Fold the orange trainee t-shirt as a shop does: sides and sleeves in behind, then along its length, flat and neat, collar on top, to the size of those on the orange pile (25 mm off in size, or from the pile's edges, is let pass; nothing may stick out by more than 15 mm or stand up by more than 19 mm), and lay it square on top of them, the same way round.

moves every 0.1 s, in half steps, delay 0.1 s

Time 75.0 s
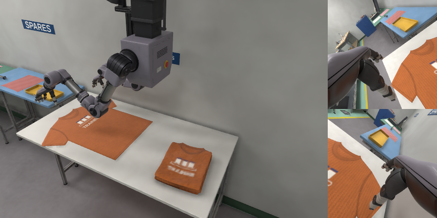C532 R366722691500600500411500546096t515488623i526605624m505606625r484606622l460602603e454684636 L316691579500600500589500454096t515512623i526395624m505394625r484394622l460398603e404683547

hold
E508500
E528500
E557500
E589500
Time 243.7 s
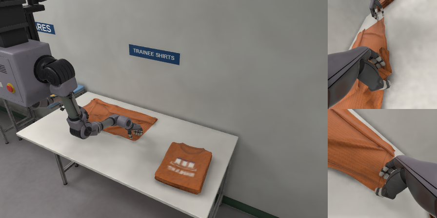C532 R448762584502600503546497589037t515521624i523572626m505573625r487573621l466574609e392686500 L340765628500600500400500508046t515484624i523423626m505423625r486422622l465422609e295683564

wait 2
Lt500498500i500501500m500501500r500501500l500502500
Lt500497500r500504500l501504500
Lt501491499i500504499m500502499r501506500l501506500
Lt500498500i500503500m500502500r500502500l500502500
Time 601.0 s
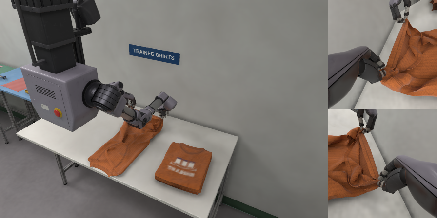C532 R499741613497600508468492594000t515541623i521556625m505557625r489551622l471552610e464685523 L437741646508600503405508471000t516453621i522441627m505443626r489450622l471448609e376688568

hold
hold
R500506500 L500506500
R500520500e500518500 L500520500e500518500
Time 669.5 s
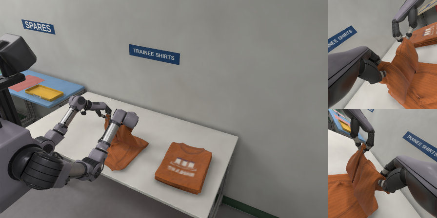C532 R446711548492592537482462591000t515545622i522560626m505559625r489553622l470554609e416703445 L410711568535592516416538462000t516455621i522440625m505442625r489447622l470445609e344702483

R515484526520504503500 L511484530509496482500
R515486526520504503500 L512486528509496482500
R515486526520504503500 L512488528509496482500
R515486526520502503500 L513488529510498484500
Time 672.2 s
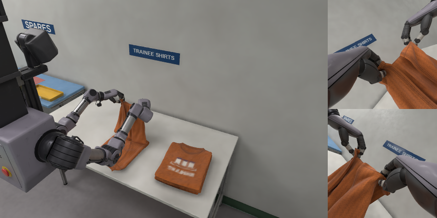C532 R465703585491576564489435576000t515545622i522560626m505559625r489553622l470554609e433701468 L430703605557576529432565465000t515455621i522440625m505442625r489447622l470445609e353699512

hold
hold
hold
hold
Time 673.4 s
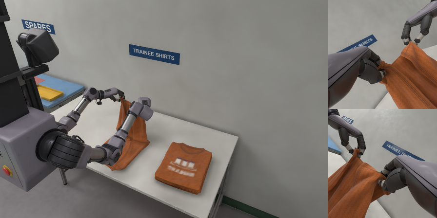C532 R464698584491576564489436576000t515545622i522560626m505559625r489553622l470554609e433699470 L429698604557577529432564465000t515455621i522440625m505442625r489447622l470445609e354697512

R501448502 L499448503
R501450502 L499450503
R503454505 L503456505
R507464510 L505462511
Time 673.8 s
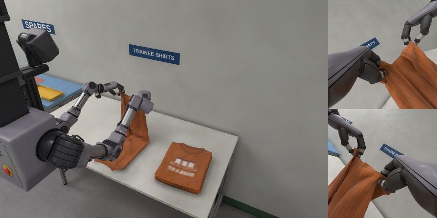C532 R465687585491576564489435576000t515545622i522560626m505559625r489553622l470554609e434695473 L429687605557577529432564465000t515455621i522440625m505442625r489447622l470445609e356693515

R511478517 L509478518500498500500
R512492523 L512492523
R514504529500502500500 L514506529
R516514532 L515512533500498500500
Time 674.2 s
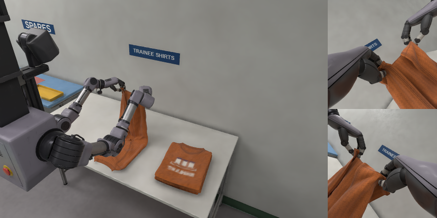C532 R467683589491577564489436576000t515545622i522560626m505559625r489553622l470554609e437690476 L431683609557577530432564464000t515455621i522440625m505442625r489447622l470445609e357688519

R515516530500502500500 L514516531
R515520526 L514520527502498499500
R512526519 L511528521
R507532514 L507532514
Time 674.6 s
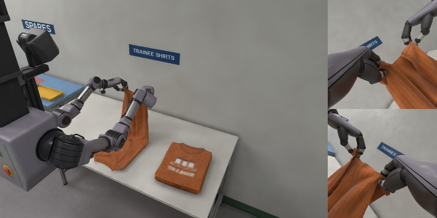C532 R470687595491577563490436576000t515545622i522560626m505559625r489553622l470554609e440685479 L435687615557576530433565464000t515455621i522440625m505442625r489447622l470445609e358682522

R505536509 L503536510
R503538505 L501538506
R505538504 L503538505
R505540504 L503538505
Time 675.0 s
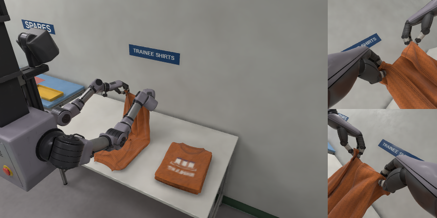C532 R471695597491577563490436576000t515545622i522560626m505559625r489553622l470554609e440684478 L435695617557576531433565464000t515455621i522440625m505442625r489447622l470445609e357682523

R503538505 L503536505
R502536504 L502536504
R501522502 L499524503
hold
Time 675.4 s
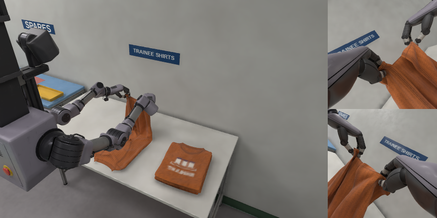C532 R471703598491577564490436576000t515545622i522560626m505559625r489553622l470554609e441684478 L436703618557576531433565464000t515455621i522440625m505442625r489447622l470445609e357681524

hold
hold
L500500500
hold
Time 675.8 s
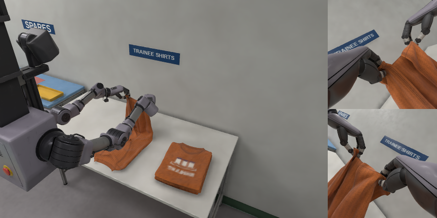C532 R471704598492577564490436576000t515545622i522560626m505559625r489553622l470554609e441684478 L436703618557576531433565464000t515455621i522440625m505442625r489447622l470445609e356681524

hold
R493506486503500501500 L493506486
R487512471 L486512471501500497500
R482518460503502501500 L481516463
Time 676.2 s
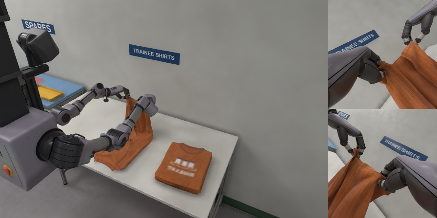C532 R471704596492576564490435575000t515545622i522560626m505559625r489553622l470554609e439689476 L435704617557576531433565464000t515455621i522440625m505442625r489447622l470445609e355687521

R481514463504500500500 L482514464501500497500
R483512466504500500500 L483512466501500497500
R485514467503500501500 L485514465501500497500
R483518466503500501500 L485518465501500497500
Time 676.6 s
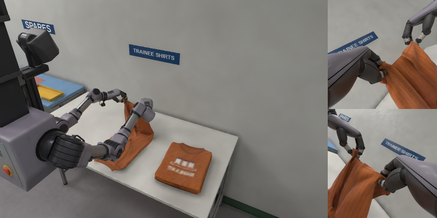C532 R467707588492574566491433574000t515545622i522560626m505559625r489553622l470554609e435700469 L431707609558575532434566464000t515455621i522440625m505442625r489447622l470445609e353698513

R483520466504500500500 L483522466501500497500
R483528466504500500500 L481526467503500496500
R483534466505500502500 L481532467503500496500
R483538466 L483538466503500496500
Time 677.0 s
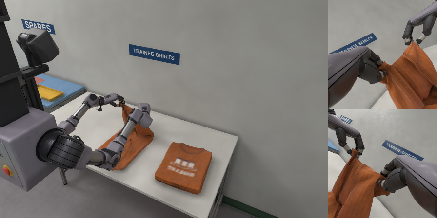C532 R463712581492572568491431572000t515545622i522560626m505559625r489553622l470554609e430708461 L427712601560573533436569465000t515455621i522440625m505442625r489447622l470445609e349706505

R483540466504498500500 L483542466502500495500
R483542466505498502500 L483542466502500495500
R483544466505500502500 L483542466
R484542468504500500500 L483542466503500496500
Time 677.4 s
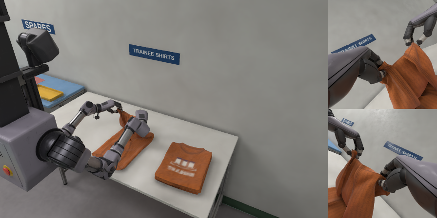C532 R459721574491570571491428569000t515545622i522560626m505560625r489553622l470554609e426714453 L424721594562570534438571466000t515455621i522440625m505442625r489447622l470445609e345713497

R485538470504500500500 L485540470
R492524479 L489526483501500497500
L495508496
R502500504
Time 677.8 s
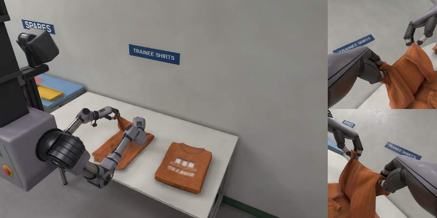C532 R456728568491568573492427568000t515545622i522560626m505560625r489553622l470554609e424718448 L421728589564569535440573467000t515454621i522440625m505442625r489447622l470445609e342717492

R501500502
hold
hold
L500500500
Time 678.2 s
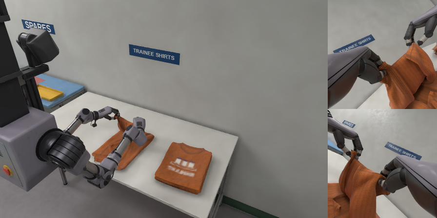C532 R456728568491568573492427568000t515545622i522560626m505560625r489553622l470554609e424718448 L421728589564569535440573467000t515454621i522440625m505442625r489447622l470445609e342717492

L499500498
R499500498
hold
hold
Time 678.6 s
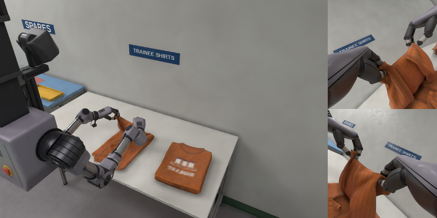C532 R456728568491568573492427568000t515545622i522560626m505560625r489553622l470554609e424718448 L421728589564569535440573467000t515454621i522440625m505442625r489447622l470445609e342717492

hold
B499500500
B490500500
B475500500
B460500500
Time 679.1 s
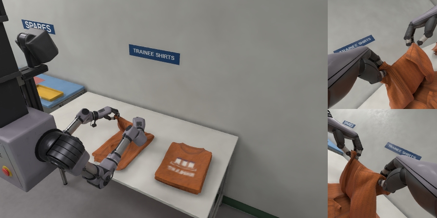C532 R455727566491568573491427567000t515545622i522560626m505560625r489553622l470554609e422718444 L419727586564568535440573467000t515454621i522440625m505442625r489447622l470445609e340717488

B451500500
B450500500
B456500500
B469500500
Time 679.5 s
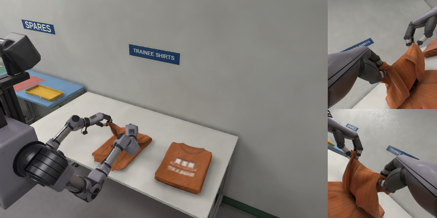C532 R445728546491568573492427568000t515545622i522560626m505560625r489553622l470554609e413718425 L409728566564569535440573467000t515454621i522440625m505442625r489447622l470445609e330717470

B486500500
hold
hold
hold
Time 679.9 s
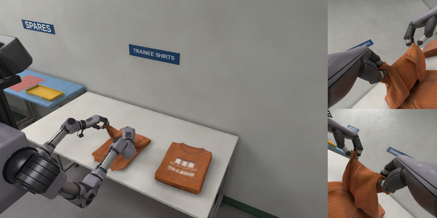C532 R443727543491568573492427567000t515545622i522560626m505560625r489553622l470554609e411718422 L408727564564568535440573467000t515454621i522440625m505442625r489447622l470445609e329717466

Rm500490496
hold
hold
hold
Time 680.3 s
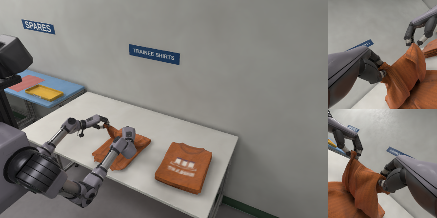C532 R443728543491568573492427568000t515545622i522560626m505560626r489553622l470554609e411718422 L408727563564569535440573467000t515454621i522440625m505442625r489447622l470445609e329717467

hold
hold
R500500500 L500500500
R499504498 L499504498
R495516489 L495516489
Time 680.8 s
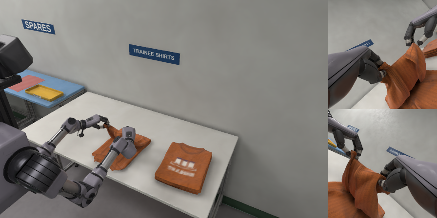C532 R443728543491568573492427568000t515545622i522560626m505560626r489553622l470554609e411718422 L408728563564569535440573467000t515454621i522440625m505442625r489447622l470445609e329717466

R490530480 L490530480501500497500
R488538472503500501500 L486538476
R489536474 L486536476
R490536476 L489534479501502497500
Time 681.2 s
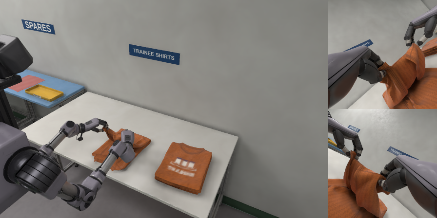C532 R441734539491567573492426567000t515545622i522560626m505560626r489553622l470554609e409720417 L405734559564568535441574467000t515454621i522440625m505442625r489447622l470445609e326720462

R489534479502498499500 L489534479
R489534479 L487536480502500499500
R488534477501500502500 L487536480
R489534479 L490536480
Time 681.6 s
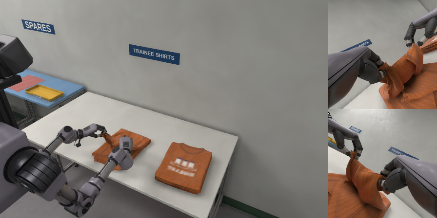C532 R439741534491567574491426566000t515545621i522560626m505560626r489553622l470554609e408723412 L403741554565567536441575468000t515454621i522440625m505442625r489447622l470445609e322722458

R489536479 L490534480499500498500
R492534479502500499500 L490534480
R492532479 L491532482
R491528482 L492528484
